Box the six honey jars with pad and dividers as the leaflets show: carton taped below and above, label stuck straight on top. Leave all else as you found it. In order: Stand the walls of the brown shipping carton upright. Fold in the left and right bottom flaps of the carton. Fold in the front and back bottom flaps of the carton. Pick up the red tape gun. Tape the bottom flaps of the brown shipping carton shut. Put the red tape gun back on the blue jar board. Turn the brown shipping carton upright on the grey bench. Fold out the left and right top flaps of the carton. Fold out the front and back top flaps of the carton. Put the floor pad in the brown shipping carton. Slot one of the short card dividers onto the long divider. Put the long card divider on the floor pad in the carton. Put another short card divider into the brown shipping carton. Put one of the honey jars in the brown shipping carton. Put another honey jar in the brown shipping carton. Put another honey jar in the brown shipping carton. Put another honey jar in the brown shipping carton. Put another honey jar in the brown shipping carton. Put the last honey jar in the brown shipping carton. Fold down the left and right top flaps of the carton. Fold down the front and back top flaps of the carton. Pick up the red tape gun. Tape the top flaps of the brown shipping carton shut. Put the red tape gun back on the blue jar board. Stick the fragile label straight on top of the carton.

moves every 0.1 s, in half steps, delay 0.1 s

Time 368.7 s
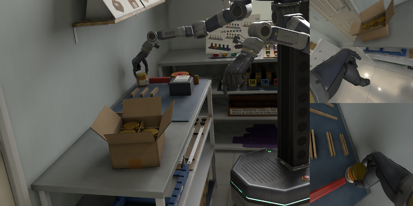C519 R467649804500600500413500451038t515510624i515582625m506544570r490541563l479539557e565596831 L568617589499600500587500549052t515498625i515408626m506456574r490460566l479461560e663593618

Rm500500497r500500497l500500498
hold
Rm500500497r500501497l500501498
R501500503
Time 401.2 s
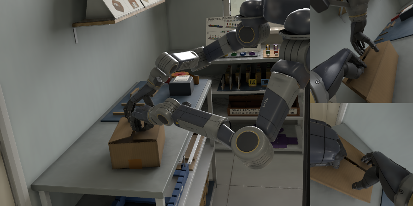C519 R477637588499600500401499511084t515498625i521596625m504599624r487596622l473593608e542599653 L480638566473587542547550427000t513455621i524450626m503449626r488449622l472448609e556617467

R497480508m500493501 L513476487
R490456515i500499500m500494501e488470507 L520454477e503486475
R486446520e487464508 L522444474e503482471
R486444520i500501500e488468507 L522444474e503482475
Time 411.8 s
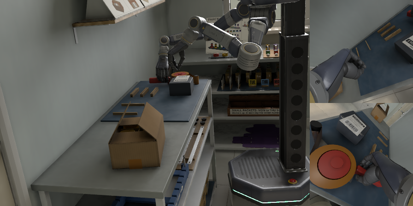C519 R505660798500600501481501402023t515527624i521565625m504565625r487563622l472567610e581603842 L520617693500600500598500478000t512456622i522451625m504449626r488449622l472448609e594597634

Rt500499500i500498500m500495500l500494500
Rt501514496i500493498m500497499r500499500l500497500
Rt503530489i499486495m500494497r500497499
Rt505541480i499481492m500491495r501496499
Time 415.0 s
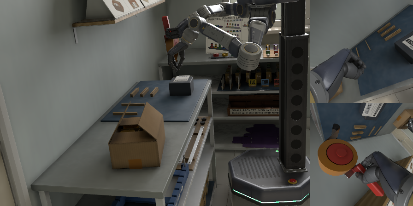C519 R514591811409508540471558424014t520534623i517565626m504561625r488557620l472557609e611572872 L520617693500600500598500478000t512456622i522451625m504449626r488449622l472448609e594597634

R494486515
hold
hold
Rt492534483i500472488r500497499
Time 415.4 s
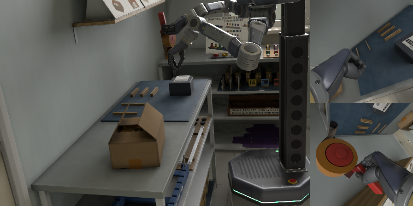C519 R510586818407501538471562427015t519534623i520565626m504561625r488558620l472557609e616567874 L519616693500600500598500478000t512456622i522451625m504449626r488449622l472448609e593597634

R503498499
R518498498
R546498497
R566498496t492535482i498474489r500496498
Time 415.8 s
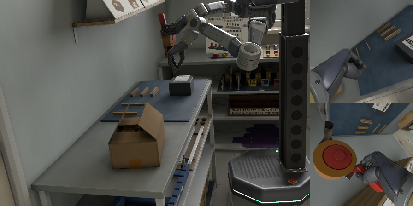C519 R512586818407501538471562427015t518533624i522564626m504561625r488558621l472557609e617568874 L519617693500600500598500478000t512456622i522451625m504449626r488449622l472448609e593597634

R571496495503500499500
R554498496
R524498497
hold
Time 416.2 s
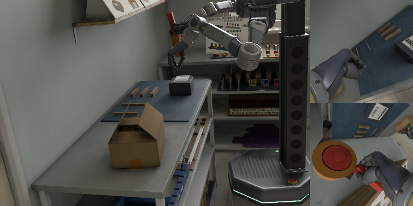C519 R525586817407500538471562427015t517533624i523564626m504562625r487559621l472557609e627568875 L520616693500600500598500478000t512456622i522451625m504449626r488449622l472448609e593597634

R500498500
hold
B500501500
Rt492535482r501495498l501500500 B500504499
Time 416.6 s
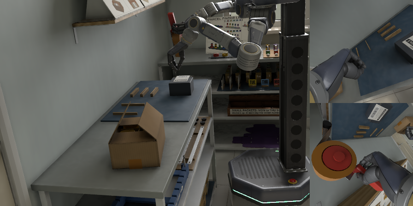C519 R525586817407500538471562427015t517533624i523564626m504562625r487559621l472557609e627568875 L519617693500600500598500478000t512456622i522451625m504449626r488449622l472448609e593597634

B500508499
B499513498
B499518498
B499522497
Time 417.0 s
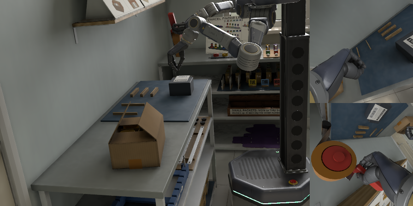C519 R526587814408500538470562427016t517532624i523564626m504562625r488559621l473558609e628568872 L519616691500600500598500478000t512456622i522451625m504449626r488449622l472448609e593597631

B499526497
B498530496
B498534495
B498538495
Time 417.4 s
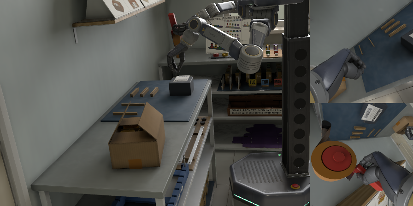C519 R526586804408500539470562428016t517532624i523564626m504562625r488559621l473558609e629568861 L518616680500600500597500477000t512456622i522451625m504449626r488449622l472448609e591597620

B498542495
B498545494
B498549493
B498552493
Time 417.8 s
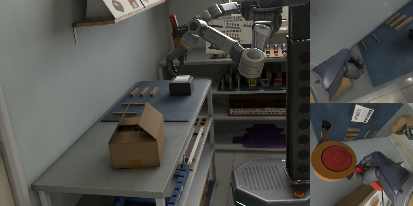C519 R527586788409500540468562428016t517532624i523564626m504562625r488559621l473558609e630568843 L517616664500600500597500475000t512456622i522451625m504449626r488449622l472448609e589597602

B498555492
B498558492
Rr501494498l501499500 B497560492
B497563492
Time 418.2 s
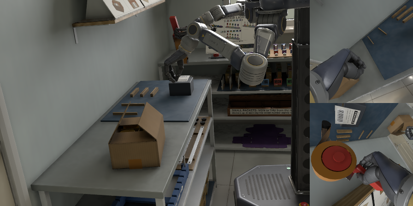C519 R527586766410500543467562429016t517532624i523564626m504562625r488559621l473558609e632568819 L514616643500600500596500473000t512456622i522451625m504449626r488449622l472448609e584597579

B497565491
B497567491
B497568491
B497570491
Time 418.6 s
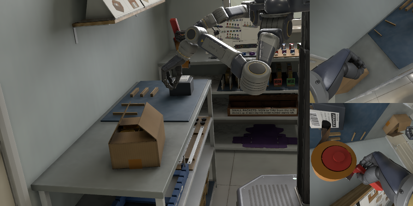C519 R527586740411500545465562430016t517532624i523564626m504562625r488559621l473557609e633568790 L511616618500600500595500470000t512456622i522451625m504449626r488449622l472448609e579597552

B497571490
B497572490
B497573490
B497573490
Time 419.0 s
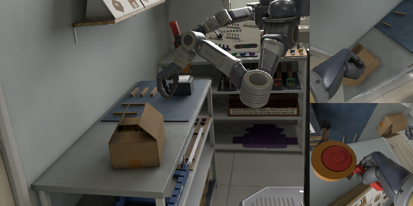C519 R525586712412500548463562431016t517532624i523564626m504562625r488559621l473557609e633568759 L506616590500600500595500467000t512456622i522451625m504449626r488449622l472448609e572597523

B497573490
Rt492535483i497474489r501493497 B497573490
B497573490
B497572491
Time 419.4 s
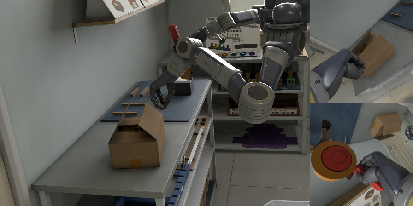C519 R523586683414500550461562432016t517532624i523564626m504562625r488559621l473557609e632568727 L500616562500600500593500464000t512456622i522451625m504449626r488449622l472448609e564597493

B497570491
B497569491
B497568491
B497566491
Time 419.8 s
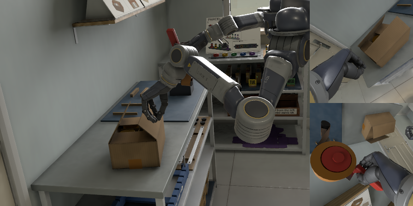C519 R520586655415500553459562433016t517532624i523563626m504561625r489559620l473557609e630568696 L493617534500600500592500462000t512456622i522451625m504449626r488449622l472448609e556597464

B497564491
B497562491
B498559492
B498556493
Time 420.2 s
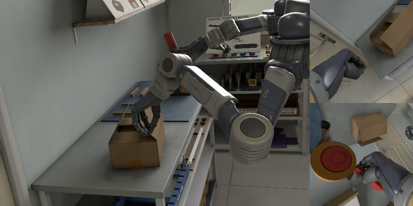C519 R517586630417500555457562435016t517532624i523563626m504561625r489559620l473557609e628568667 L487617510500600500591500459000t512456622i522451625m504449626r488449622l472448609e547597437

B498554493
B498551493
B498547493
B497543494
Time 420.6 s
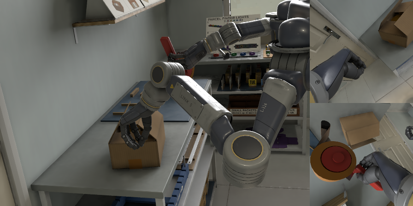C519 R513586609418500557455562436016t517532624i523563626m504561625r489559620l473557609e626568644 L480617489500600500590500457000t512456622i522451625m504449626r488449622l472448609e539597416

B498540495
B498536495
B499532495
B499528496
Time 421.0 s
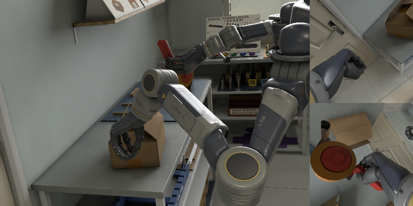C519 R511586593419500559454562436016t517532624i523563626m504561625r489559620l473557609e624568626 L476616474500600500590500456000t512456622i522451625m504449626r488449622l472448609e533597399

B499524497
Rt493536482i497474488r500494497l499500500 B499520498
B499516498
B499511498
